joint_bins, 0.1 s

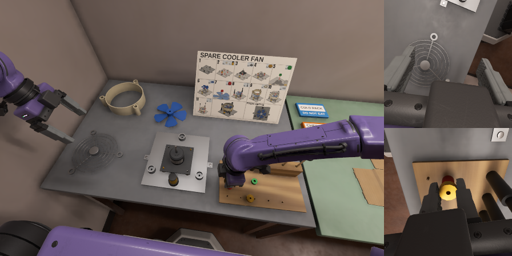R joints 106 32 54 125 -74 -71 9, 351 -89 69, -1 0 -100, 98 18 -1, 26. L joints 151 104 49 116 -27 -127 -12, 381 396 273, 6 -37 -93, -99 -17 1, 94. Torso joints 775. Base. Head 8 54. Camera 123 10 681, 58 8 -81, 13 -99 0

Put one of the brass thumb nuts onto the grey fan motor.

123 119 136 122 132 121 95 49 128 128 128 128 129 128 128 255 127 128 128 128 128 128
